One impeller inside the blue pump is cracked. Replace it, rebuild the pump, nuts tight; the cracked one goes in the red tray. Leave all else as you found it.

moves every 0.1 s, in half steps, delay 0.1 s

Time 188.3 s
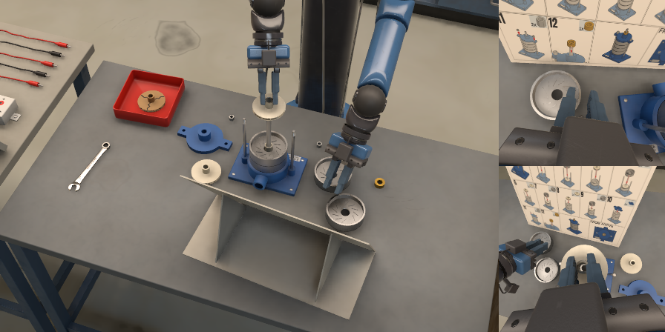C553 R506794518501577436400500498018e489767632 L544841491465577446416499554021e588767594

hold
hold
R502510502
R502522504
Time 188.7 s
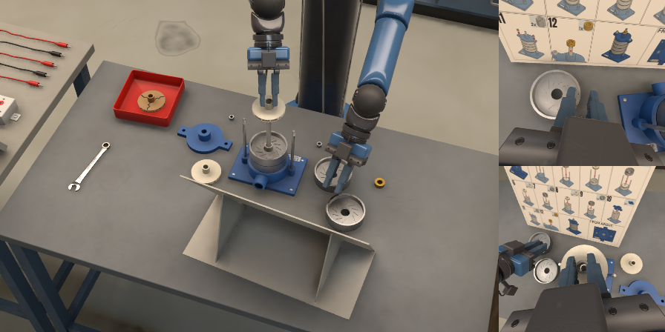C553 R506795518501577436400500498018e489767632 L544840491465577446416499554021e588767594

R500532504
R500540502
R500558502
R500572502
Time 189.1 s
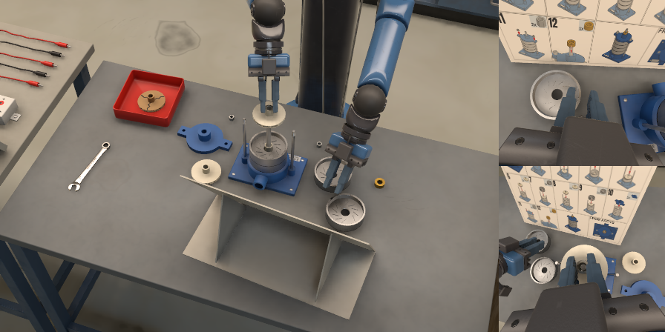C553 R506803518501577436400500498018e489767634 L544840491465577446416499554021e588767594

R500578500
R500578500
R500566502
R500552502
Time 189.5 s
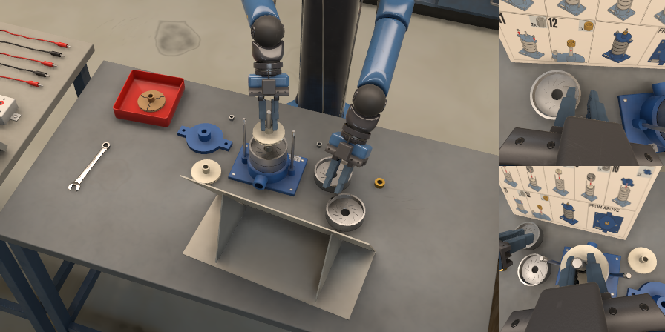C553 R506818518501577436400500498018e489767634 L544840491465577446416499554021e588767594

R500534502
R500520502
hold
R500502500
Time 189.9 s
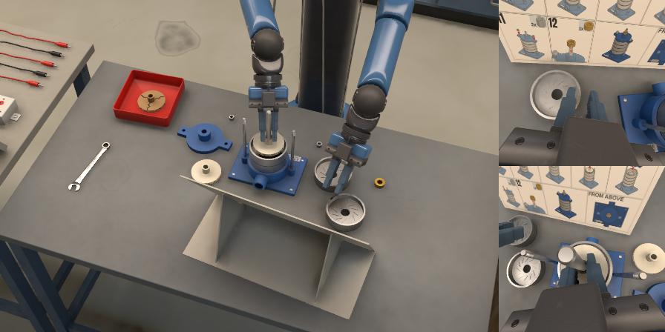C553 R506827518501576435400500498018e489767633 L544840491465577446416499554021e588767594

hold
hold
R500502502502500500520
hold
hold
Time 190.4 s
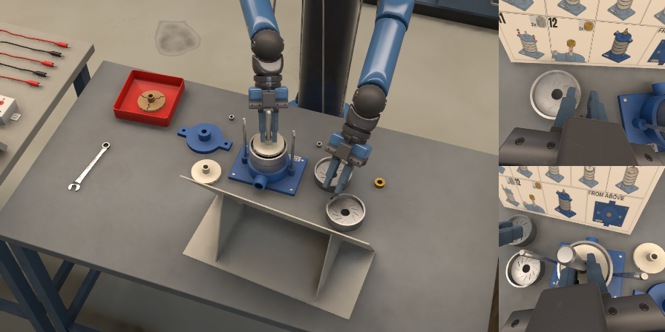C553 R506827518501577436400500498020e489767633 L544840491465577446416499554021e588767594

hold
hold
hold
R500492504 L500506498
R500480514 L498520496
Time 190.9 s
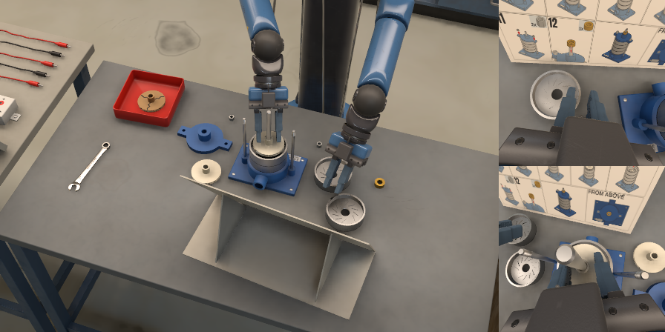C553 R506827519501577436400500498038e489767633 L544841491465577446416499554021e587767593

R498464528 L496534494
R494446544 L492546492
R478444552500498500500 L492544492
R450458548 L496530494
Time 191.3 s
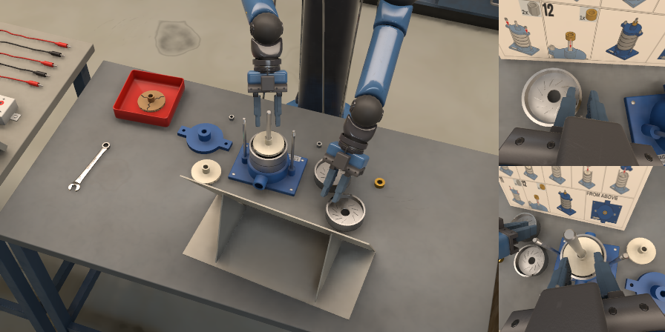C553 R504817527502577436400500497038e487767643 L542850489465577446416499554021e585766587

R424482537 L498516496
R408506523500498500500 L500506498
R406526505 L502502500500500500479
R410544491500498502500
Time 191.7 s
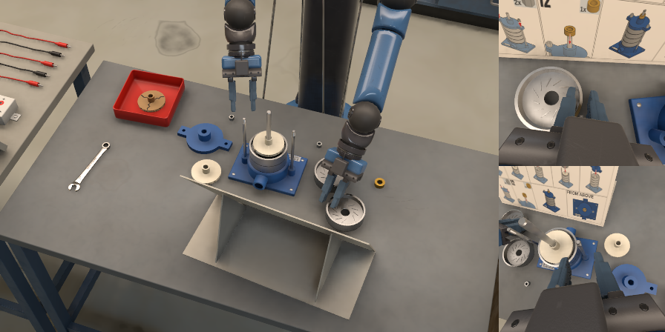C553 R487816533503577436400500496038e488766650 L542852488465577446416499554021e584765585

R420556479498498502500 L500500500
R430564469498498500500
R444570460500498500500
R458572452
